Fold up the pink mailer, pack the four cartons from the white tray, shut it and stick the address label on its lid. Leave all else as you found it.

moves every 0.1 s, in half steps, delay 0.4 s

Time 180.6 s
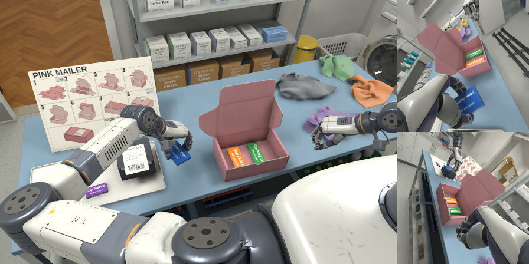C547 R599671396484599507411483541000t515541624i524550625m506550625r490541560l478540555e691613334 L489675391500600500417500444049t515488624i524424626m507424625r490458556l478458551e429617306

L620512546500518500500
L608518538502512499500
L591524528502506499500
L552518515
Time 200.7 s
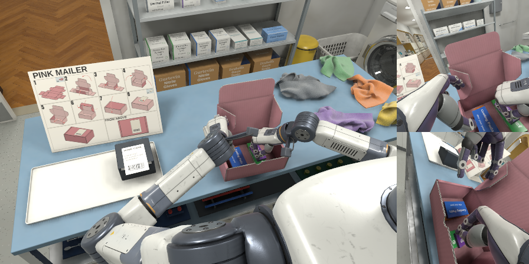C547 R556696405499600501413498549000t515549621i524546624m506547623r490543556l478542551e650648355 L525670401535587534525526407081t515501624i524406625m507403625r490460566l478461560e454652309

L476454496494490515500
L483470498496492511500
L488484501
L494494502498498504500
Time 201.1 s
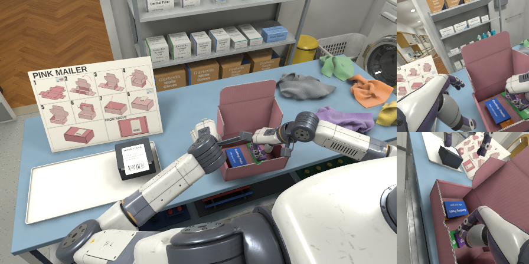C547 R556696405499600501413499549000t515549621i524546624m506547623r490543556l478542551e650648355 L515661392525591533529526408080t515501624i523406626m507405625r490460566l478461560e446647303

L497498502
hold
hold
L499502506
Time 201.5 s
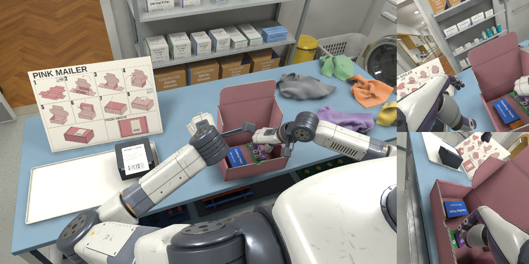C547 R556696405499600501413499549000t515549621i524546624m506547623r490543556l478542551e650648355 L511655391517593533532526409080t515501624i523406626m507405625r490460566l478461560e445644307

hold
hold
hold
L507470532498502497500t500487500i500510500m500512500
L514438563495506494500i500511500e517474571
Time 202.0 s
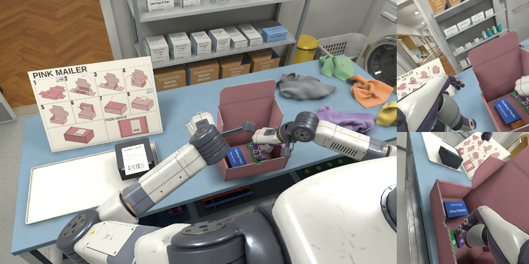C547 R556696405499600501413499549000t515549621i524546624m506547623r490543556l478542551e650648355 L511655391517593532532526409080t515501624i523406626m507405625r490460566l478461560e445644307

L520418581494508492500t500488500i500510500m500512500e522462587
L520418581494508492500t500489500i500510500m500512500e527460583
L520418578495508491500t500490500i500511500m500512500e530458578
L521424575495506491500t500491500i500512500m500511500
L535442577497504492500t500492500i500506500m500505500
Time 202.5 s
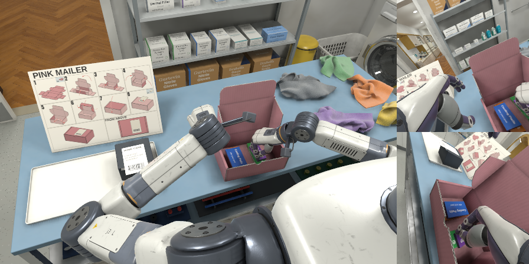C547 R556696405499600502413499549000t515549621i524546624m506547623r490543556l478542551e650648355 L512649396519593531531524408062t515491624i523414626m507415625r490460566l478461560e447642314

L551468575498504494500t500498500i500505500m500504500
L564496566t500497500
L564516556i500504499m500503499
L545534536t501491498i500506498m499505498r500500498l501500498
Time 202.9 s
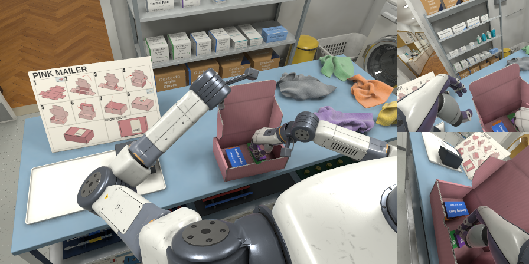C547 R556696405499600502413499549000t515549621i524546624m506547623r490543556l478542551e650648355 L517632411526593526527519406036t515479624i523428626m507429625r490460566l478461560e453633331

L522546518t500499500i501500500m500499500r500500501l501500500
L506552505i500498501m500498501r500500501
L501552502i500497501l500500501
L500532503500500500500e494510489
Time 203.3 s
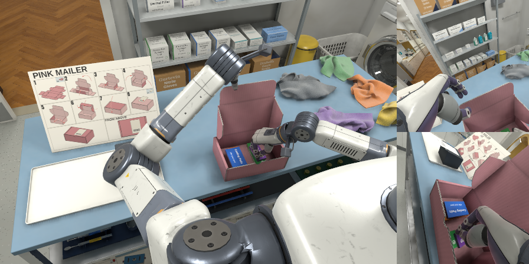C547 R556696405499600501413499549000t515549621i524546624m506547623r490543556l478542551e650648355 L529629424529593524525517405027t515475624i523433626m507433625r490460566l478461560e465630342

L500516503
hold
hold
hold
